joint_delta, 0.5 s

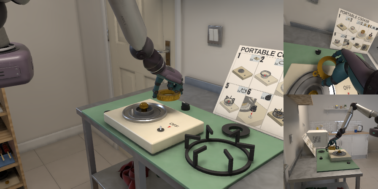R joints 35 62 30 102 10 -15 -19, 602 -35 991, 7 30 -95, 97 -23 0, 60, tips 15 -4 124, 15 97 125, 7 45 63, -10 42 56, -22 41 51. Torso joints 904. Base. Camera 81 -839 1337, 43 84 -34, 88 -47 -5

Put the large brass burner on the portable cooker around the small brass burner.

R625549613482312668391484t501521502i501480502m500500500r500500500l501499500 B500500500
